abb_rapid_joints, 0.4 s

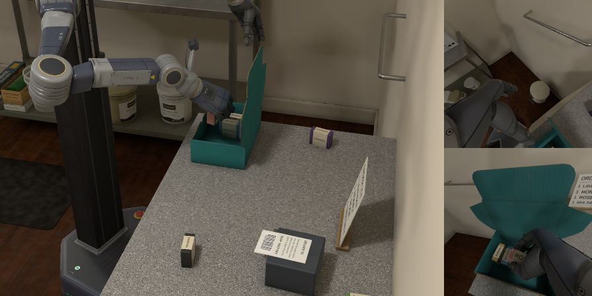R joints 46 74 -105 101 76 -34 55, 449 -6 139, -31 57 -76, 94 29 -16, 20, tips 15 29 124, 21 65 125, 4 65 124, -13 63 121, -27 63 109. L joints 49 87 -83 117 70 -115 168, 420 234 239, 31 -21 -93, 13 -95 27, 96, tips 15 12 123, 21 -106 124, 4 -106 125, -13 -107 122, -28 -104 102. Torso joints 727. Base. Camera 1289 -1260 1031, -45 69 -57, 84 55 0
T_ROB_R: MoveAbsJ [46.1,73.5,-104.8,100.7,76.0,-34.0,55.1], vmax, fine, tool0;
T_ROB_R: g_MoveTo 20.4;
T_ROB_R: Set_thumb [14.6,29.2,124.2];
T_ROB_R: Set_index [20.6,64.6,125.1];
T_ROB_R: Set_middle [3.7,64.6,124.4];
T_ROB_R: Set_ring [-12.8,62.6,121.3];
T_ROB_R: Set_little [-27.3,62.7,109.4];
T_ROB_L: MoveAbsJ [49.2,87.0,-83.0,117.4,70.5,-115.2,167.6], vmax, fine, tool0;
T_ROB_L: g_MoveTo 96.0;
T_ROB_L: Set_thumb [15.0,12.0,123.1];
T_ROB_L: Set_index [21.1,-105.6,124.2];
T_ROB_L: Set_middle [4.0,-106.2,125.3];
T_ROB_L: Set_ring [-12.6,-106.9,121.5];
T_ROB_L: Set_little [-28.2,-104.4,102.2];
Set_torso [726.5];
Set_base [0.0,0.0,0.0];

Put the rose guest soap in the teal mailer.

T_ROB_R: MoveAbsJ [42.8,72.9,-104.8,98.5,80.2,-34.2,48.5], vmax, fine, tool0;
T_ROB_R: g_MoveTo 5.6;
T_ROB_R: Set_thumb [14.3,40.5,121.4];
T_ROB_R: Set_index [20.4,57.0,123.0];
T_ROB_R: Set_middle [3.8,62.7,123.9];
T_ROB_R: Set_ring [-12.6,60.4,120.6];
T_ROB_L: MoveAbsJ [49.2,87.0,-83.0,117.5,70.5,-115.3,167.7], vmax, fine, tool0;
Set_base [0.0,-0.1,0.0];
